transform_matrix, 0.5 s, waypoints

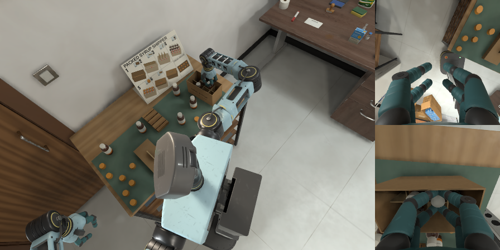R 232 -662 119, 0 -2 -100, -95 32 -1, 0, tips 19 -4 131, 19 8 131, -19 6 131, -19 -5 131. L 386 274 329, 0 0 -100, 0 -100 0, 20, tips 19 18 131, 19 -18 131, -19 -18 131, -19 18 131. Base. Camera -62 119 1148, 27 -39 -88, -92 -36 -12
right matrix: -0.317 -0.948 0.000 0.232 -0.948 0.317 -0.025 -0.662 0.023 -0.008 -1.000 0.119; gripper: 0.000; thumb: 0.019 -0.004 0.131; index: 0.019 0.008 0.131; middle: -0.019 0.006 0.131; ring: -0.019 -0.005 0.131
left matrix: 1.000 0.001 -0.001 0.386 0.001 -1.000 0.000 0.274 -0.001 0.000 -1.000 0.329; gripper: 0.020; thumb: 0.019 0.018 0.131; index: 0.019 -0.018 0.131; middle: -0.019 -0.018 0.131; ring: -0.019 0.018 0.131
base: 0.000 0.000 0.000

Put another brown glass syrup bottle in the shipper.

right gripper: 0.026; thumb: 0.019 -0.022 0.131; index: 0.019 0.020 0.131; middle: -0.019 0.022 0.131; ring: -0.019 -0.018 0.131
left matrix: 1.000 0.001 -0.002 0.386 0.001 -1.000 -0.001 0.274 -0.002 0.001 -1.000 0.329; index: 0.019 -0.019 0.131; middle: -0.019 -0.019 0.131; ring: -0.019 0.019 0.131
